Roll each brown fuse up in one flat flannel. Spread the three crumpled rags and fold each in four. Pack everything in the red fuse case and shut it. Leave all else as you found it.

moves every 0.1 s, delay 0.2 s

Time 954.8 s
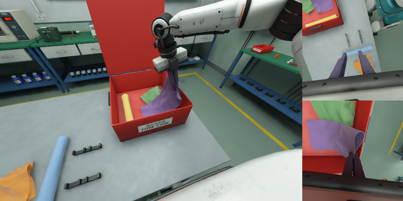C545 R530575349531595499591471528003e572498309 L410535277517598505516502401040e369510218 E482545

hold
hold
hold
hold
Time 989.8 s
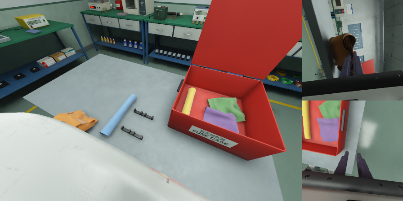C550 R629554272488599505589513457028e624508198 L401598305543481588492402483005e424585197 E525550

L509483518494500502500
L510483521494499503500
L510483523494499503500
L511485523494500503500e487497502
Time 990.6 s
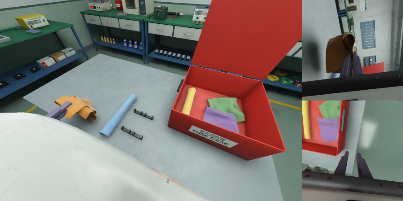C550 R629554272488599505589513457028e624508198 L409583323544503590501400502005e415581197 E525550

L509495519492500504500e478498510
L510496519491500504500e476497512
L511497519491500504500e473496515
L512497519491499505500e471495518
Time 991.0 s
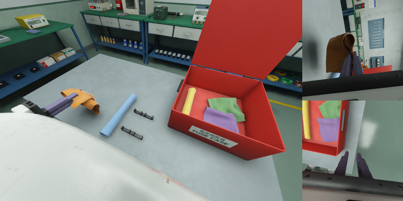C550 R629554272488599505589513457028e624508198 L413581332543516589507401515005e406581202 E525550

L512497518490500505500e471497523
L512497517489500504500e472499530
L512498517489500505500e474502535
L512498516489499505500e476503539
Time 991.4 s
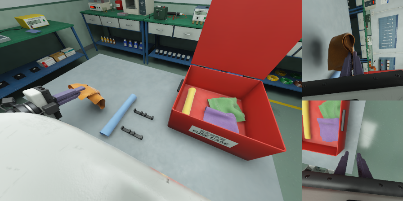C550 R629554272488599505589513457028e624508198 L419579340542532585514405529005e393579213 E525550

L511498513489499505500e475497540
L510497511489500505500
L509497508489500505500
L508497505489500505500
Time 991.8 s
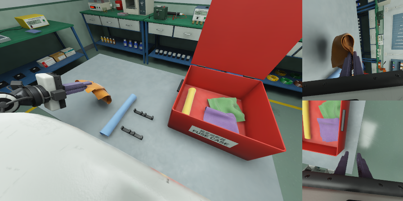C550 R629554272488599505589513457028e624508198 L424578346538549578521413544005e382578230 E525550

L507496502489500506500
L506495500489500506500
L507495498489501507500
L509495496489503508500
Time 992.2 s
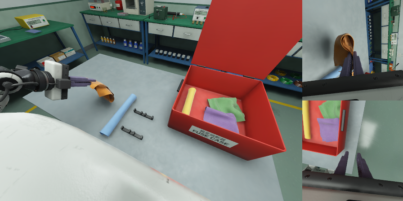C550 R629554272488599505589513457028e624508198 L427576348533564569528423558005e372568246 E525550

L510494495489505509500
L511494495488506511500
L512494494488507511500
L513494494489509511500
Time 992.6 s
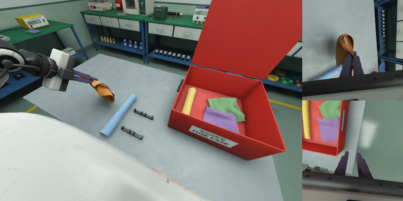C550 R629554272488599505589513457028e624508198 L431574347527579555541438568005e368555264 E525550

L514493493490510511500
L515492493490511511500
L516492493490512510500
L516492493490512509500
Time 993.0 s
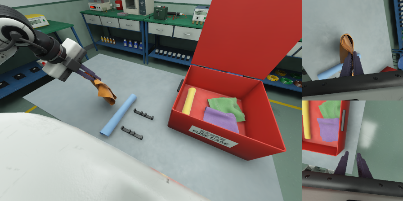C550 R629554272488599505589513457028e624508198 L437571344518590538559459569005e369539280 E525550

L516491492491512508500
L516490492491513507500
L517490492492512506500
L518489492493512506500
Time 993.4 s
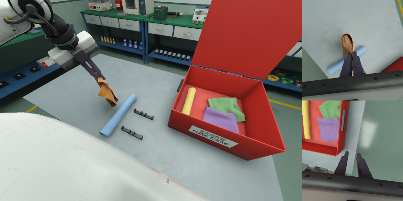C550 R629554272488599505589513457028e624508198 L444567340511597522576478561005e375524292 E525550

L520486490494513505500
L522483488494515504500
L522481487494515504500
L522481488494514504500
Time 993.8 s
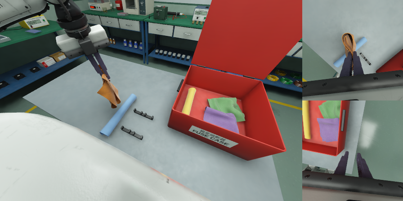C550 R629554272488599505589513457028e624508198 L453562336505599510588491547005e384512300 E525550

L519483489495513503500
L515487491496510502500
L509493495498506500500
L503498498499502500500
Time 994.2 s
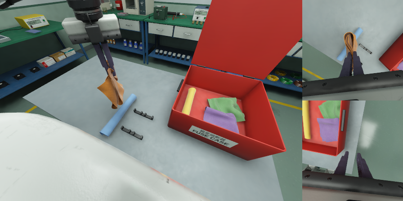C550 R629554272488599505589513457028e624508198 L461554331500600501596499528005e393503305 E525550

L500500500
hold
hold
hold
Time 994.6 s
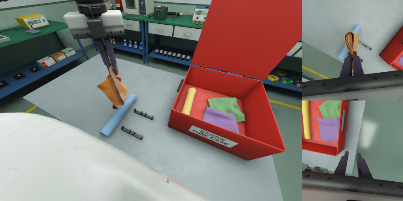C550 R629554272488599505589513457028e624508198 L463553330500600500597500525005e394502306 E525550

hold
hold
hold
hold
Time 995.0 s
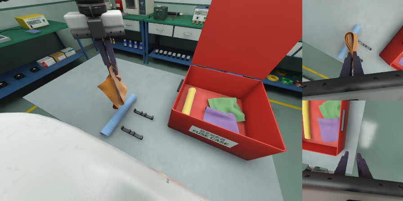C550 R629554272488599505589513457028e624508198 L463553330500600500597500525005e394502306 E525550

hold
hold
hold
hold
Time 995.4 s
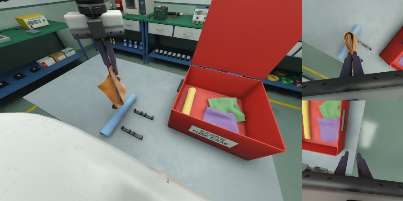C550 R629554272488599505589513457028e624508198 L463553330500600500597500525005e394502306 E525550

hold
hold
hold
hold
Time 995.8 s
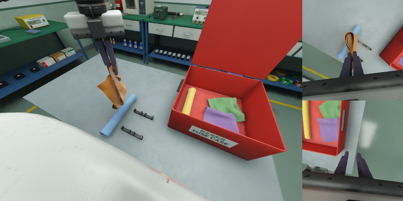C550 R629554272488599505589513457028e624508198 L463553330500600500597500525005e394502306 E525550

hold
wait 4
L498504497498502496500
L496509494496504491500
L494514492495504487500
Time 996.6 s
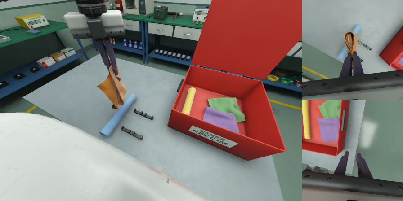C550 R629554272488599505589513457028e624508198 L463553330501600500597499524005e392503305 E525550

L493516490494505485500
L493517489493506484500
L492517490493506484500
L492517490494505484500
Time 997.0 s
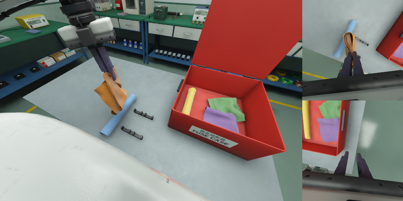C550 R629554272488599506589514457028e624508198 L460559326521597491597481518005e381517298 E525550

L493517489495505483500
L493515490496505484500
L494514492496505486500
L495511493497505489500
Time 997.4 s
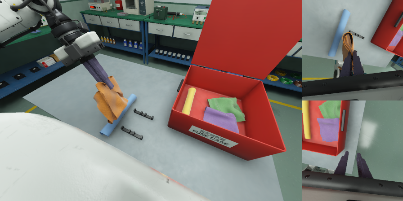C550 R629554272488599506589514457028e624508198 L457567321543588480590459513005e372531287 E525550

L497508495499505491500
L500505498501504494500
L503502503502504497500
L509501510502504499500
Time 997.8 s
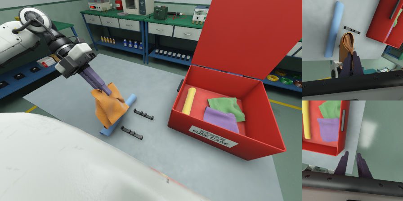C550 R629554272488599506589513457028e624508198 L455571319555579473583445508005e370537282 E525550

L517500516503503499500
L523500521503503498500
L527500524503503498500
L529500524503503499500
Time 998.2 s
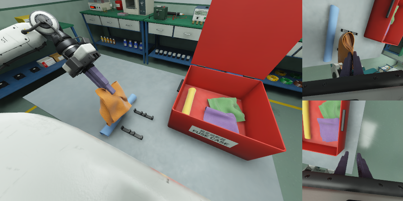C550 R629554272488599505589513457028e624508198 L461572324555579473582443501005e373530290 E525550

L530499523503502499500e522470525
L528499517502501499500e521475521
L526497511e520479517
L526490506501500501500e519480514
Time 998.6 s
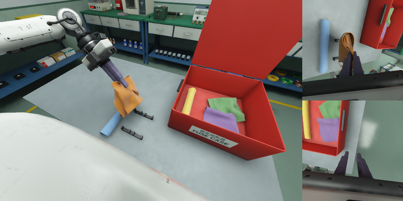C550 R629554272488599505589513457028e624508198 L473572334555579473581442496005e383517301 E525550

L528479502502500502500e520477512
L530470498502500503500
L531464497502500504500
L530462496502500505500
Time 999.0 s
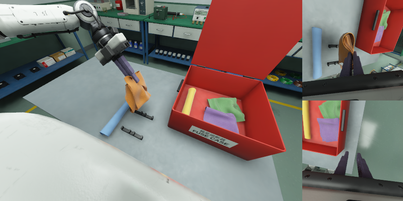C550 R629554272488599505589513457028e624508198 L485566336553581474583444495005e392507307 E525550

L528462496503500505500
L524467496503500504500
L519475497
L511487498500500501500
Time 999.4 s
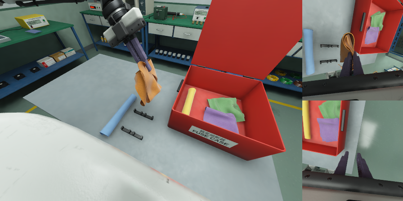C550 R629554272488599505589513457028e624508198 L498549334546586478587451493005e405494309 E525550

hold
L500500500
hold
hold
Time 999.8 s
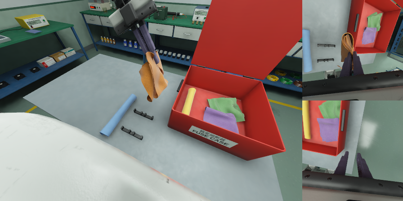C550 R629554272488599505589513457028e624508198 L502544333545587478588453493005e408491309 E525550

L500500500
hold
hold
hold
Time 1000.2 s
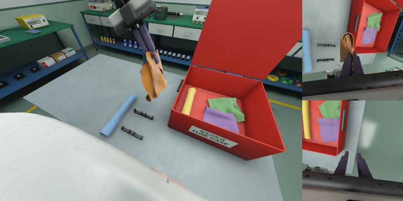C550 R629554272488599505589513457028e624508198 L502544333545587478588452493005e408491309 E525550

hold
hold
hold
hold
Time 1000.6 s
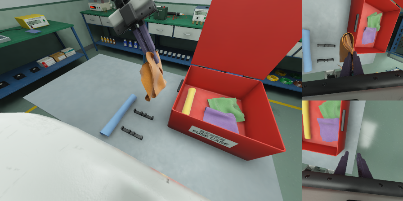C550 R629554272488599505589513457028e624508198 L502544333545587478588452493005e408491309 E525550

hold
hold
hold
hold
